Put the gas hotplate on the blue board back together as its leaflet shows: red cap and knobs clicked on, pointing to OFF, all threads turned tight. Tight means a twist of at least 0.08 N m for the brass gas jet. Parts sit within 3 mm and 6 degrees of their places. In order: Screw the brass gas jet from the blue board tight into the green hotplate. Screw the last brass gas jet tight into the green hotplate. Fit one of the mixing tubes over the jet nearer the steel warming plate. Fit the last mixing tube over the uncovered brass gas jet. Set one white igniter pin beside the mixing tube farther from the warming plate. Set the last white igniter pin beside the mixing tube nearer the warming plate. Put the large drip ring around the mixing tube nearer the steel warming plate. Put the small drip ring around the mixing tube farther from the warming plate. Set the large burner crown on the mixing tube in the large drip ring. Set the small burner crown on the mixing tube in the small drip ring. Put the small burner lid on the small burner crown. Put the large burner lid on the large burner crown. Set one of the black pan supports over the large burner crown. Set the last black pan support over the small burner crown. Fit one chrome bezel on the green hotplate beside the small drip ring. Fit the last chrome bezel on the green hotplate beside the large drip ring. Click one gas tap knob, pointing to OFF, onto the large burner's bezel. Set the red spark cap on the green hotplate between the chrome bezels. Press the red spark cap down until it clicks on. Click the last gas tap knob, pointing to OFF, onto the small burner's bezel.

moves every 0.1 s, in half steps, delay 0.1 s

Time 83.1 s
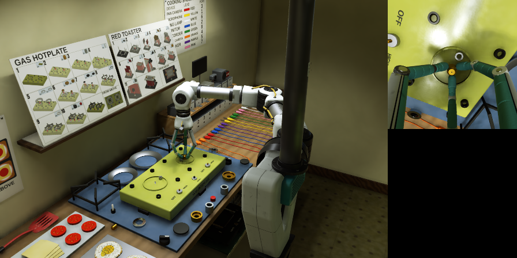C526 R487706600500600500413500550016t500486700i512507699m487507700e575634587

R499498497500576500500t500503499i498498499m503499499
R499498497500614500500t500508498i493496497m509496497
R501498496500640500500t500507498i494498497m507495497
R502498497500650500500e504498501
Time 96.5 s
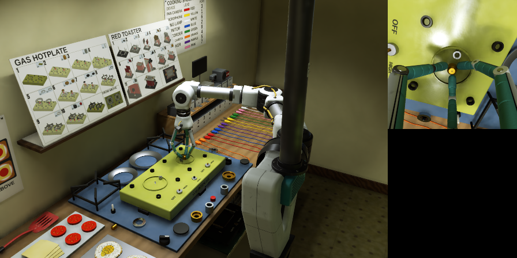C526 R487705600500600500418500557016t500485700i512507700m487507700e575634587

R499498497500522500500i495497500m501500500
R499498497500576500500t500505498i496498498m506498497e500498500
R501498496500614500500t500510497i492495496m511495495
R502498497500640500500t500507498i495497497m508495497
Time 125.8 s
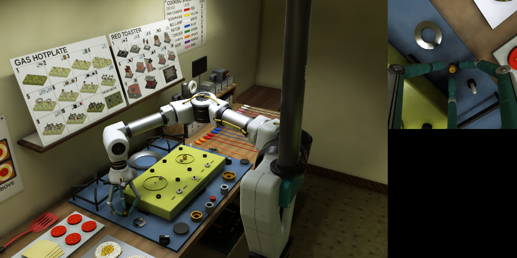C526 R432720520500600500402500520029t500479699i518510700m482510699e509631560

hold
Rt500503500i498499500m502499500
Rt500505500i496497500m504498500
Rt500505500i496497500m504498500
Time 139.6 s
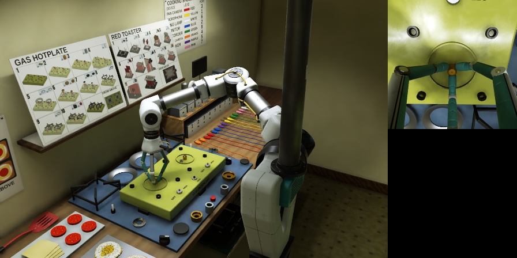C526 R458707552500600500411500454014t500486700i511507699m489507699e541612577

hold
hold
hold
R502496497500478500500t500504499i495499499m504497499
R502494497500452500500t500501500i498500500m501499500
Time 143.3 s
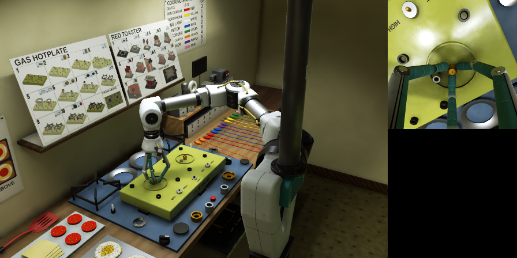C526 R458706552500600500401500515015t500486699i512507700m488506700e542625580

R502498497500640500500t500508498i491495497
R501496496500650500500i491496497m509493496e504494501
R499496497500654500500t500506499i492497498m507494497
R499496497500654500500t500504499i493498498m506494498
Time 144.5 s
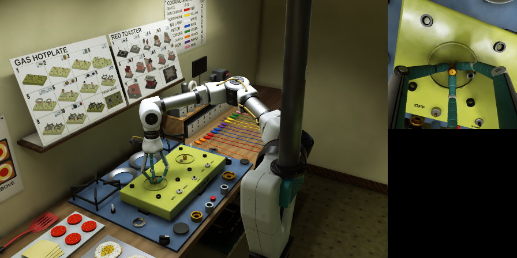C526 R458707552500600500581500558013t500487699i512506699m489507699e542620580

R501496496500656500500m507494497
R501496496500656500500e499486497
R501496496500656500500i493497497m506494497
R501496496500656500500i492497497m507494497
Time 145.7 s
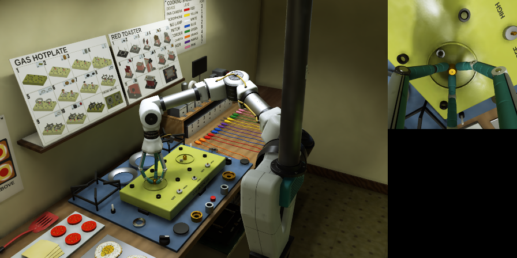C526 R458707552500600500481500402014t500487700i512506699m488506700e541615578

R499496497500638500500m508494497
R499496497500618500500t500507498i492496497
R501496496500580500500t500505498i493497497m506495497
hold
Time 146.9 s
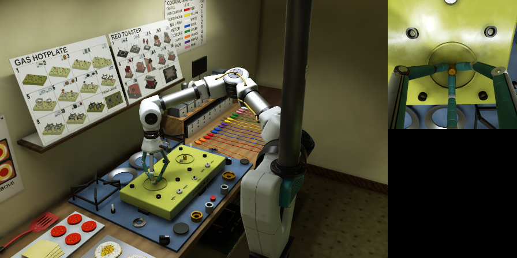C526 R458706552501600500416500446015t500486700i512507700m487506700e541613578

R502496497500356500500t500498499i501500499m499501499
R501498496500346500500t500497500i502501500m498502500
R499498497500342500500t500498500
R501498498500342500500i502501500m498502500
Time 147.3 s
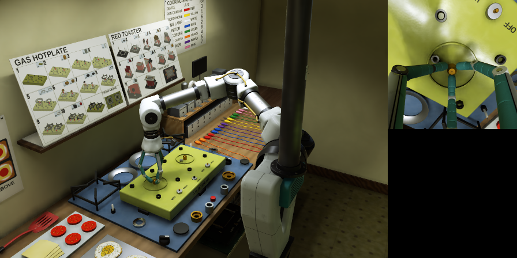C526 R458706552500600500474500403020t500483699i514508699m485507700e541615578

R501496498500342500500i501501500e504514505
R501498498500340500500
R501498498500340500500
R501498496500340500500
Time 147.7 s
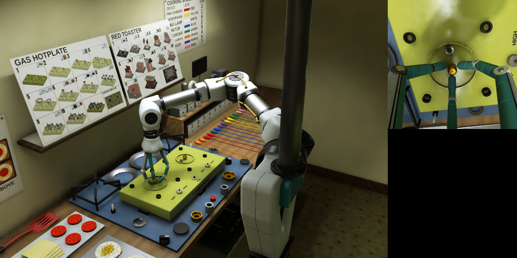C526 R458706552500600500555500416022t500483699i515509699m484509700e541617579

R501498496500340500500i501500500m501500500
R499498497500340500500e502516504
R499498497500340500500
R501498498500342500500
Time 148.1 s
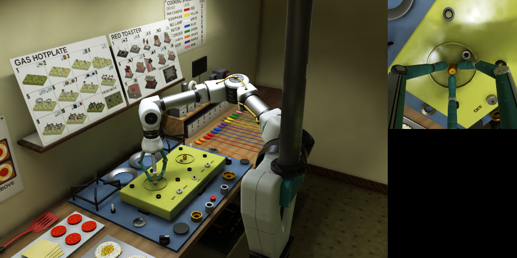C526 R458706552501600500599499486022t500483699i516509699m485509700e541619579

R502498497500342500500e505512503
R502498497500342500500
R501496496499340502500
R499496497499340502500e504508505
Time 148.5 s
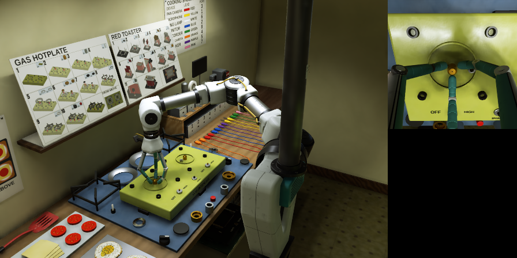C526 R458706552501600500583499556022t500483699i516509699m485509700e541621580

R499496497500340500500
R501498498500340500500
R501498496500340500500
R502498497500340500500
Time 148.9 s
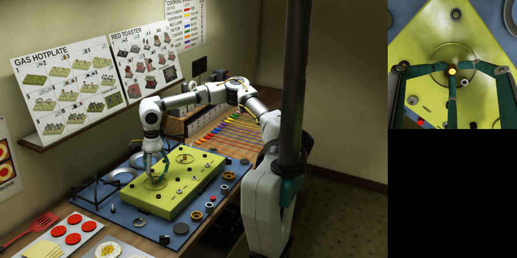C526 R458706552500600500512500599022t500483699i516509699m485509700e542622580

R501498498500340500500e505512503
R501498498500342500500
R499498497500342500500
R499500497500346500500t500502500i497499500m503498500
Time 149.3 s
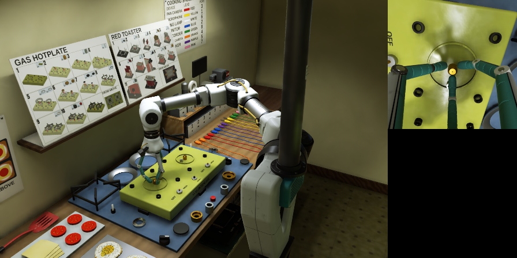C526 R458706552500600500433500574022t500483699i516509699m485509700e542624580

R501500498500374500500t500505500i496498500m505497500e502504501
R502498497500412500500i496498500m505497500
R501496496500470500500t500505500i496498500m501499500
R501496496500522500500t500502499i498498499m503498498
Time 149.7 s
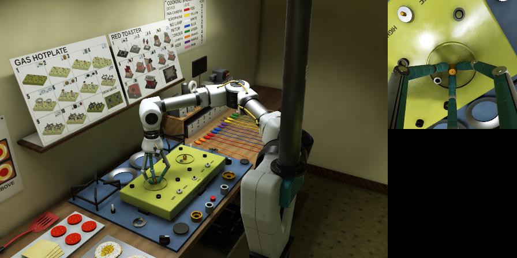C526 R458706552500600500400500509016t500486700i513507700m488507700e542625580

R499498497500576500500t500506498i493495497m510495496
R499498497500616500500t500507497i492495496m512494495
R501496496500640500500m510494497
R501496496501650498500e498494499
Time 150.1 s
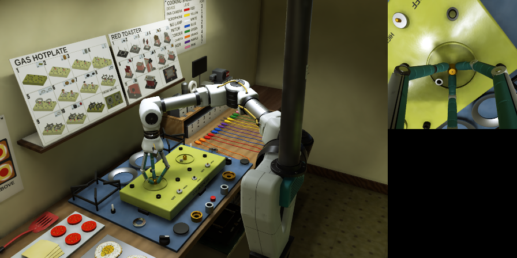C526 R458707552500600500407500536014t500487699i512506699m489507699e542624580

R501496496501654498500i491497497
R499496497502654501500t500506498
R499496497502656501500
R501496498502656501500e500490500
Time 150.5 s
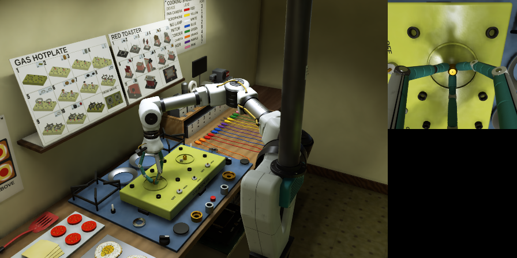C526 R458707552500600500471500596013t500487699i512507699m488507700e542623580

R501496498500656500500
R499496497500656500500
R499498497500656500500
R501498498500656500500
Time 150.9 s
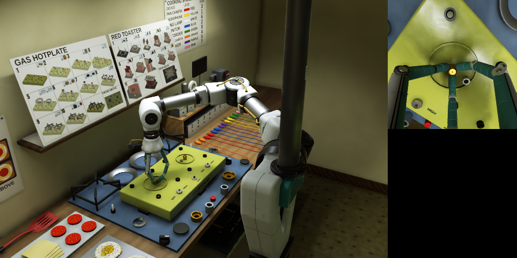C526 R458706552500600500551500586014t500487699i512507699m489507700e542622580

R502496497502654501500
R502496497502654501500
R502496497502654501500
R499496497500656500500
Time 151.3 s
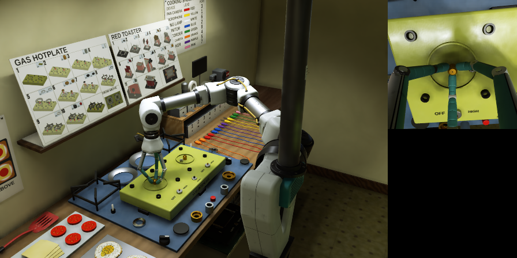C526 R458707552500600500598500521013t500487699i512507699m489507700e542621580

R499496497500656500500
R499496497500656500500e499472494
R502496497500656500500
R502496497500656500500
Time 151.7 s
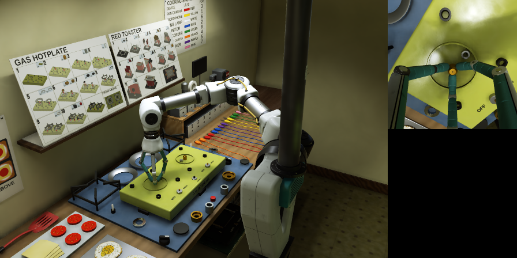C526 R458707552500600500587500451014t500487699i512507699m489507700e542620580

R502496497500656500500
R502496497500656500500e498486496
R501496496500656500500
R501496496500656500500
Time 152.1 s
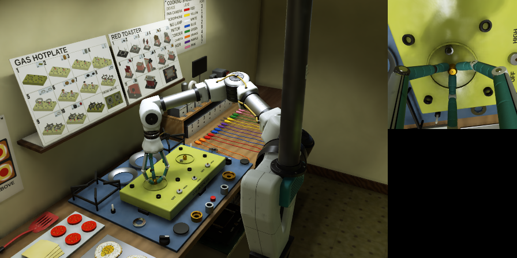C526 R458707552500600500512500401014t500487699i512507699m489507700e541616579

R501496496500656500500i491497497m510493495
R501496496500652500500e496486495
R501496496500638500500
R501496496500616500500
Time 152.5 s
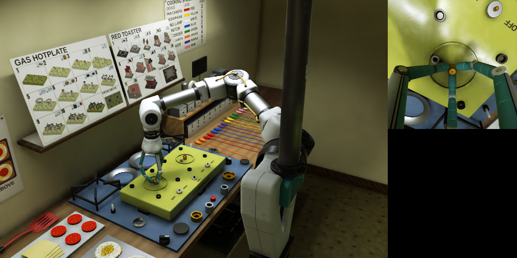C526 R458707552500600500443500418013t500487699i512507699m489506700e541614578

R501496496500580500500
hold
hold
hold
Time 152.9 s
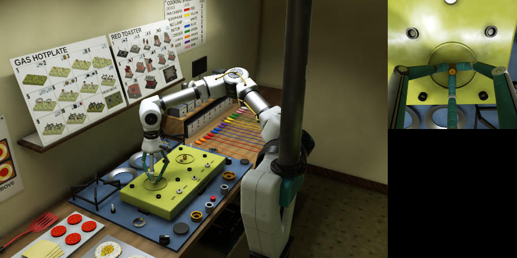C526 R458707552500600500410500457013t500487699i511507699m488506700e541612577

hold
hold
R499494497500478500500t500504499i493498498m507496497
R499494497500452500500t500501499i498499499m503498499
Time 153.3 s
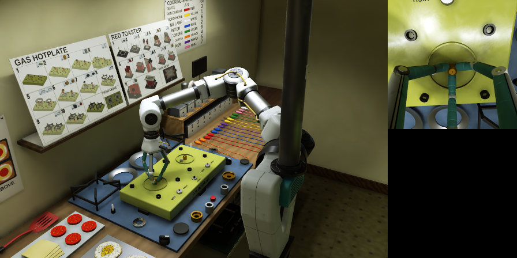C526 R458707552500600500410500457014t500487699i511507699m488506700e541612577

R499494497500414500500t500499500i501500500m499500500
R501494498500382500500t500499500i502500500m499501500e504514505
R502496497500362500500t500499500i502501500m499502500
R502498497500352500500t500498500i502501500m498502500
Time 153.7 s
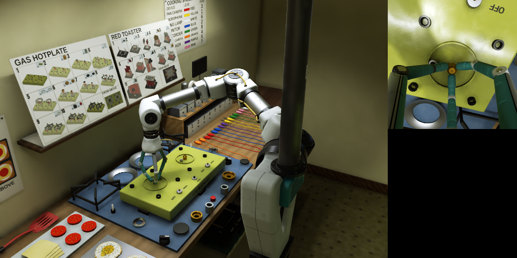C526 R458706552500600500436500423017t500485699i513507699m487506700e541613578

R502498497500348500500e504516505
R501498498500346500500m498501500
R501498498500346500500i501501500m499501500
R499498497500346500500
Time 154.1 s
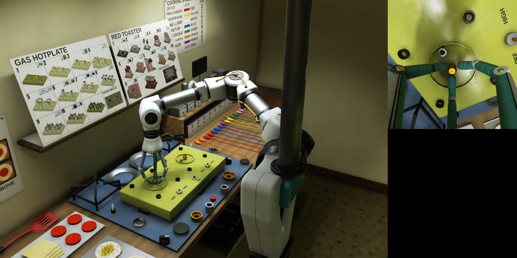C526 R458706552500600500522500402022t500483699i515508699m485508700e541616579

R501498498500346500500e504516505
R501498498500346500500t500499500
R502498497500346500500
R501498496500346500500
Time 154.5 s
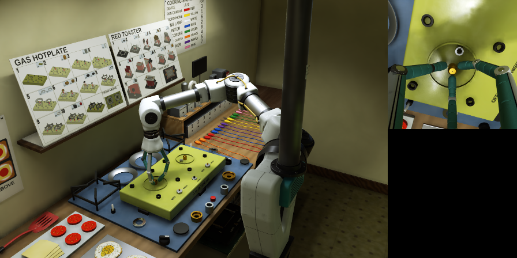C526 R458706552500600500581500441023t500482699i515509699m484509700e541618579

R499498497500348500500e502514504
R499498497500348500500
R502498497500348500500
R502498497500346500500
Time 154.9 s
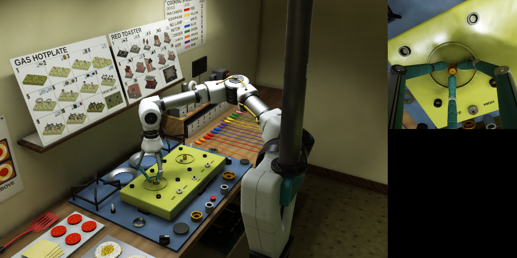C526 R458706552501600500596499528023t500482699i515509699m484509700e541620580

R501498496500346500500e502510504
R499498497500346500500
R499498497500346500500
R501498498500352500500t500502500i498499500m503498500
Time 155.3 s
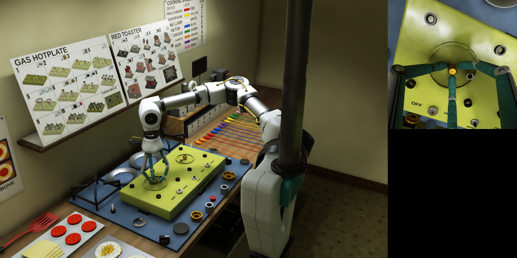C526 R458706552500600500554499584023t500482699i515509699m484509700e541621580

R502498497500378500500t500504500i496497500m505497500e505510503
R502498497500416500500t500504500m505497500
R499498497500470500500t500504500i496498500m505497500
R499498497500522500500t500505500i500500499m501500499
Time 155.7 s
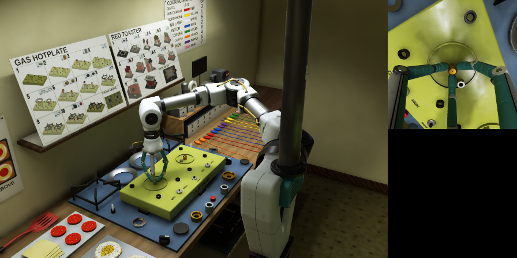C526 R458706552500600500493500600016t500486699i513507700m488506700e542623580

R499498497500576500500t500501499i497498499m504499498
R499498497500614500500t500505498i492495497m510495496e500492500
R499498497500638500500t500506498i489494497m511493496
R499496497500648500500t500506498i490496497
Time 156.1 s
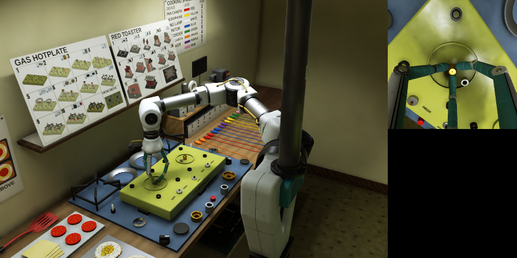C526 R458706552500600500540500592014t500487699i512506699m489507700e542622580

R501496496500650500500t500505498i492498498m508493497
R499496497502652501500t500504499i493498498m506494498e503490499
R499496497502652501500
R501496496502654501500
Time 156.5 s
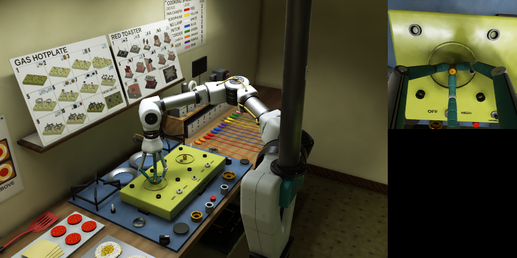C526 R458706552500600500590500544014t500487699i512507700m488506700e542621580

R501498496500654500500m508494497e501490498
R502498497500654500500
R499498497500652500500
R499496497500652500500
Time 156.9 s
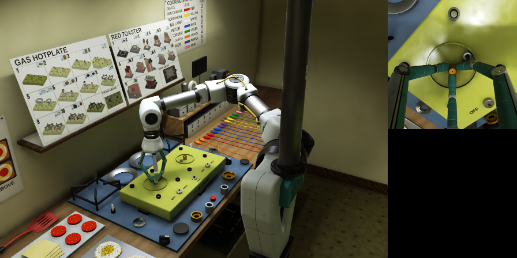C526 R458706552500600500593500464014t500486699i512507700m489506700e542619579

R499498497500652500500e499488497
R501498498500650500500m506494497
R502498497500638500500
R502496497500616500500i492500497
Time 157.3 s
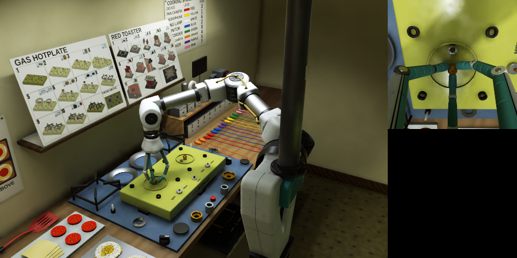C526 R458706552500600500539500408014t500487699i513505700m489507700e541617579

R502498497500580500500
hold
Ri494499499m504492498
R501498498
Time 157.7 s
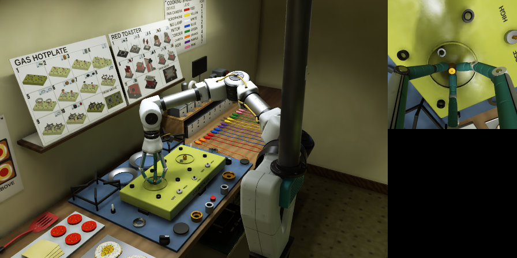C526 R458706552500600500497500400014t500486700i511508699m489506700e541616579

Rt500506498i494497499m505493498
Ri493496498
Rt500505498i494497498m505494498
Rt500502499i498499499m502498499
Rt500499500i500501500m499500500
Rt500498500i501501500m499501500
Rt500498500i502501500m498501500
Rt500497500i503501500m498501500
Rt500498500m498501500
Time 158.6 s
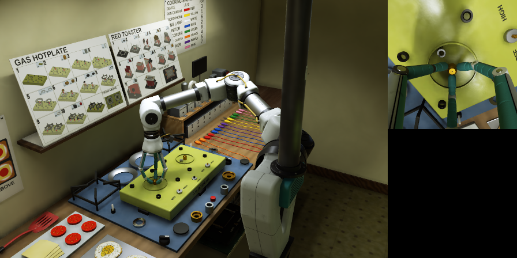C526 R458706552500600500496500400019t500484699i513509700m487507700e542616579

Rm498502500
Ri501500500
hold
R499500497t500502500i498498500m504498499
R499500497501502498500t500504500i496497500m505497499
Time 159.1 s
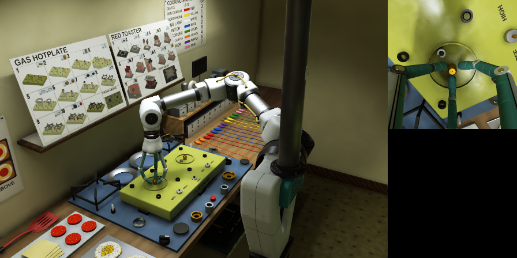C526 R458707552500600500496500400023t500482699i515509700m485509700e542616579

R499500497501506498500t500504500i496497500m505497500
R502500497501518498500t500504500i495497500m504498500
R502498497500530500500t500501500i498498499m502499499
R501498498502540501500t500508497i489493495m511494495
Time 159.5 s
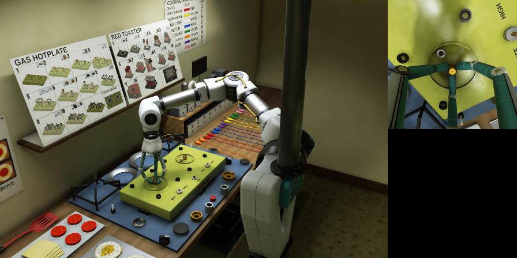C526 R458707552501600500492500400015t500486700i512507700m488507700e541616578

R501498498502546501500t500516494i480489491m520488491
R499498497500550500500t500520492i474486488m526484488
R499496497500550500500i474487488m524483488e501490498
R499496497500552500500i473488488
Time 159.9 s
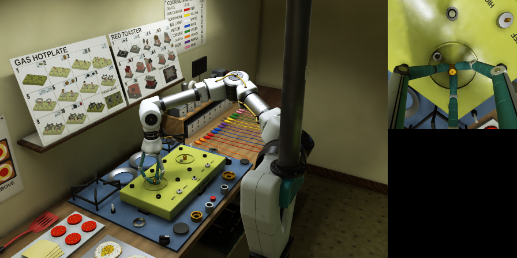C526 R458707552500600500465500406012t500488698i512504699m492508699e541615578

R502496497500552500500i472490487m521482488
R501496496500552500500i471490487m520480488
R499496497500550500500i471492488m520479488
R499494497502550501500t500516494i474495490m517479490
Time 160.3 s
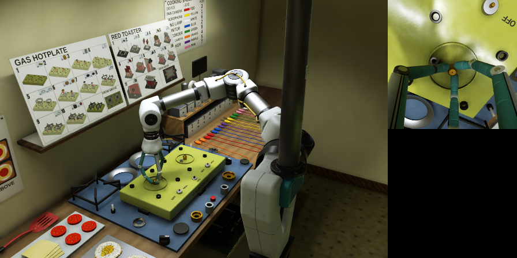C526 R458707552501600500441500420012t500488698i512503699m492509699e541614578

R499494497502552501500t500518493i471495488m519477488
R499496497502552501500i470496488m519476488
R499496497500552500500m518475488
R500496500500552500500i469497488
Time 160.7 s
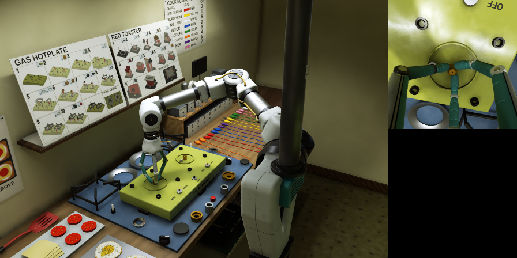C526 R458707552500600500423500436011t500487698i511504699m493509699e541613578

R500494500500548500500i471495488m517474488
R501494498500536500500
Rt500514495i479493492m515485492
Rt500505499i492499498m506495498
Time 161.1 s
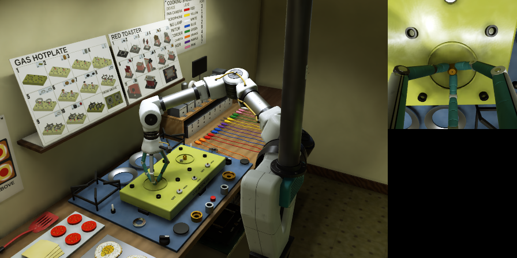C526 R458707552500600500410500456011t500487698i512505699m491507699e541613578

R502492497t500499500i500501500m501502500
Rt500498500i500501500m499501500
R502492494i500501499m499501499
Rt500498499i501501499m498501499
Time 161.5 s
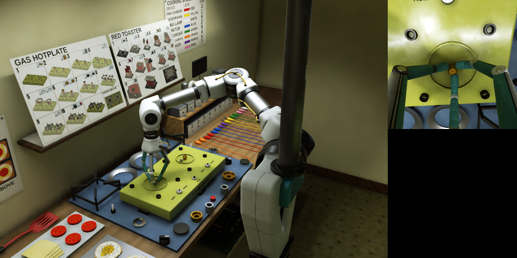C526 R458706552500600500409500458017t500485699i514505699m490510699e541613578

Rt500496500i504503500m494502500
Rt500495500i504504500m494501500
Rt500497501m495500500
Ri501502500m497499500
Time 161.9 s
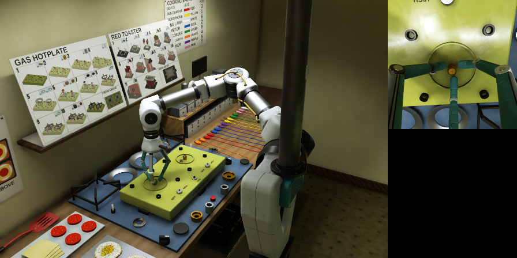C526 R458706552500600500409500458026t500480699i517509699m485512699e541612577

Rm498499501
R502494497t500496501i503503501m496501501
R509476494500496500500t500492500i507504500m493503500
R521458488500488500500i506504500
R550454474500470500500t500496500m496502500
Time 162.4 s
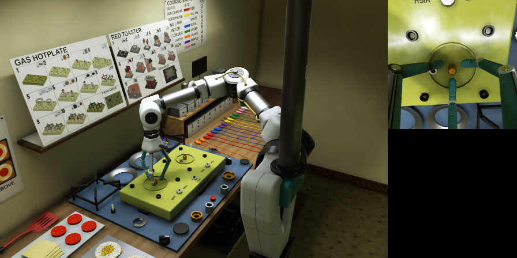C526 R459705552500600500410500457039t500474699i522513699m478513699e541612578

R581466456500450500500e564486517
R608482446500434500500e582492522
R620492439500426500500
R624496437500422500500
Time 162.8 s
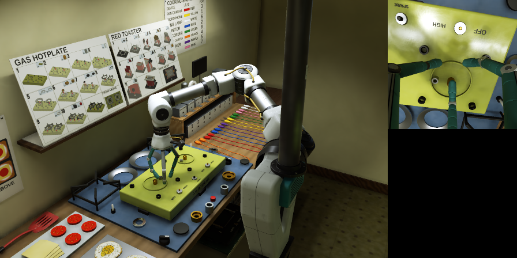C526 R470700546500600500424500436044t500472700i524514699m476514700e549609580

R624496437501422498500
R624496437501422498500
R623498434499422497500e580512514
R623500434499424497500e577516512
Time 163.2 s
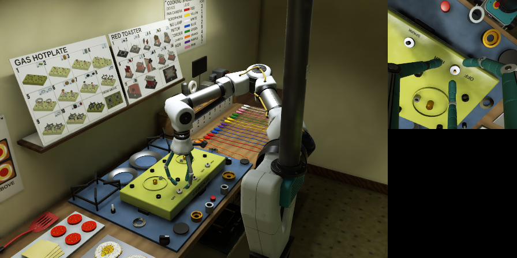C526 R490700537499600501456500410044t500472700i524514699m476514700e562610583

R621506438499426497500e574520510
R605528446498434499500e563524507
R584550456500446500500e543534508
R555560470498466499500e523534506
